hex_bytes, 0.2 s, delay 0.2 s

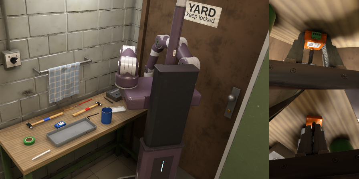R 190 944 1720, -1 100 0, 35 1 -94, 7. L 155 991 1718, 64 77 3, -6 1 100, 39. Base. Camera 1011, 5 47 88, 99 -11 0

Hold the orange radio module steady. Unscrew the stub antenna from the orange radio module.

81180780080B81B981C3B800800800800800800B0B800800800
